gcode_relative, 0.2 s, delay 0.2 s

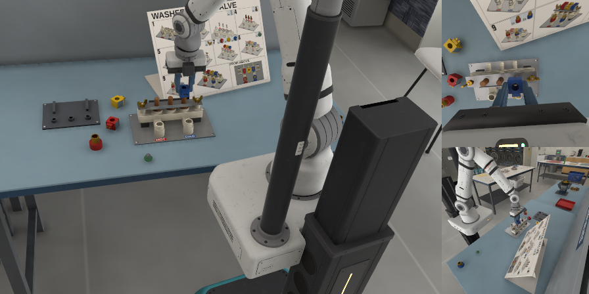R 483 164 126, 10 -1 -99, -12 -99 0, 29. Base. Camera -607 564 893, 68 -34 -65, -38 -92 9

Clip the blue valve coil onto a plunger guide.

G91 G1 X0.2 Y0.1 Z-8.1 A0.0 B0.0 C0.0 S1.0
